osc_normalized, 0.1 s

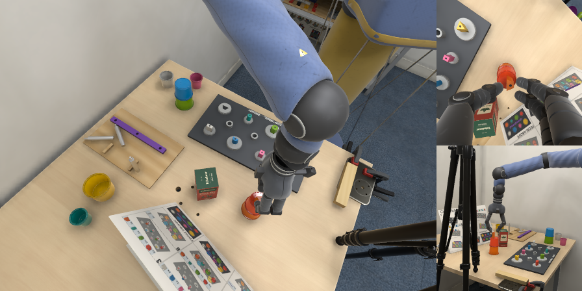R 629 -510 171, 6 0 -100, 100 4 6, 23, tips 0 -24 177, 15 22 178, -15 22 179. Base. Camera 831 -669 783, -49 4 -87, -4 100 7

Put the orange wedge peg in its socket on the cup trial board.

[0.000, -0.001, -0.045, 0.001, -0.008, -0.010, 0.83, 0.000, 0.000, 0.000, 0.000, 0.000, 0.000, 0.000, 0.000, 0.000, 0.000, 0.000, 0.000]
